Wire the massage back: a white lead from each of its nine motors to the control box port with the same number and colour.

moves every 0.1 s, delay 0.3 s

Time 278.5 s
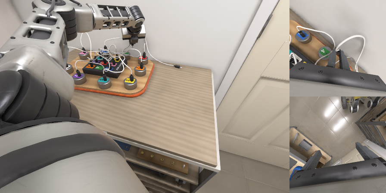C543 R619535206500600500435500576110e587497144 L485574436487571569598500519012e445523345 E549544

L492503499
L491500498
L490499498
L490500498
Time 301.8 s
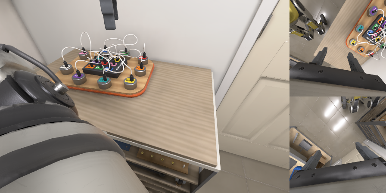C543 R619535206500600500435500576110e587497144 L483521333500600500494500600066e418482305 E549544

done
